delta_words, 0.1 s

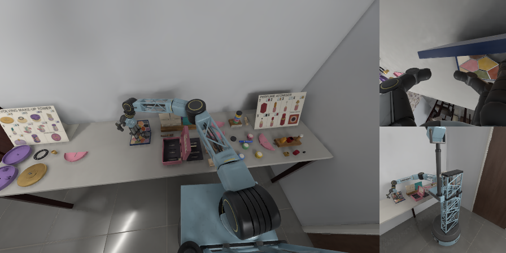R -512 826 611, -40 90 -18, 90 36 -23, 48, tips 0 -37 159, 30 124 157, 0 34 161, -30 119 162. Base. Camera 1703, 0 78 63, 100 0 0

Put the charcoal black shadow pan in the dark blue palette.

R right 1 near 6 tipaway 0 open 1t500500499i500500501m500500500r500506494 B500500500
